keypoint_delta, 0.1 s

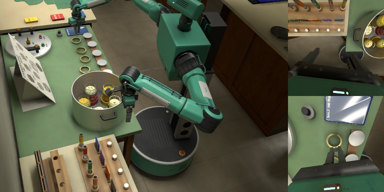R -339 1299 1877, -1 100 0, 78 0 63, 13. L 42 1047 926, 0 100 0, -21 0 98, 110. Base. Camera 1392, 9 71 70, 99 -12 0

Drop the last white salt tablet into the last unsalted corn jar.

R512484437508500499497500498 L500500500500500500500500500 B500500500
